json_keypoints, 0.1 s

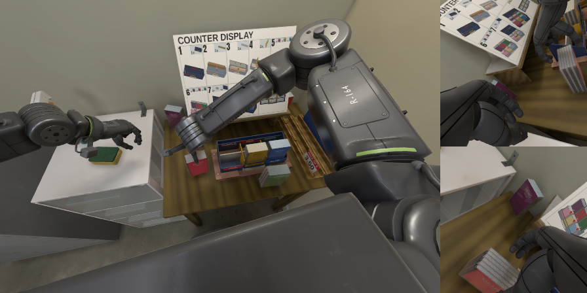R 415 -2 115, -18 -2 -98, 98 5 -18, 58, tips 13 3 105, 20 74 105, 6 74 105, -8 34 56, -18 33 50. L 462 180 179, 0 0 -100, -64 77 0, 13, tips 13 -27 105, 20 -52 106, 5 -52 105, -8 -34 55, -18 -32 50. Base. Head -15 57. Camera 121 -17 591, 53 -14 -84, -26 -97 0
{"right": {"points": [435.9, 0.3, 233.0, 376.4, -3.5, 121.8, 452.9, 0.3, 108.0], "thumb": [12.8, 3.3, 104.8], "index": [20.3, 73.9, 105.4], "middle": [5.7, 73.6, 105.2], "ring": [-8.1, 33.9, 55.5], "little": [-17.6, 32.6, 50.2]}, "left": {"points": [462.3, 180.6, 298.8, 451.3, 193.0, 178.8, 472.2, 167.8, 178.8], "thumb": [12.6, -26.6, 104.9], "index": [20.3, -52.2, 105.7], "middle": [5.3, -51.8, 104.8], "ring": [-8.1, -33.7, 55.2], "little": [-18.0, -32.3, 49.9]}, "base": [0.0, 0.0, 0.000], "head": [-0.264, 0.993]}

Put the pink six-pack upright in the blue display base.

{"right": {"points": [435.9, -0.7, 208.0, 386.2, -4.0, 95.0, 443.3, -1.1, 84.7], "thumb": [12.8, 13.4, 104.8], "index": [20.3, 61.8, 105.4], "middle": [5.8, 61.5, 105.2], "ring": [-8.1, 34.0, 55.6], "little": [-18.0, 33.1, 49.7]}, "left": {"points": [462.4, 180.2, 298.8, 451.4, 192.7, 178.8, 472.3, 167.5, 178.8], "thumb": [12.7, -26.0, 104.8], "middle": [4.4, -51.9, 104.8], "ring": [-8.1, -33.7, 55.3], "little": [-17.5, -32.5, 49.2]}, "base": [0.0, 0.1, 0.001], "head": [-0.262, 0.992]}
